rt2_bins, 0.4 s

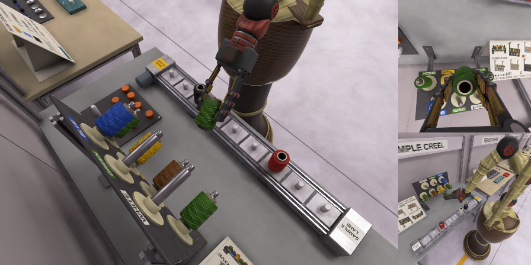R 447 394 313, 66 41 -63, -46 88 10, 54. Base. Camera 617 723 820, -19 -47 -86, -91 41 -2

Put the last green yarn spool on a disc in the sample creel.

0 160 137 162 141 75 106 177 128 128 128
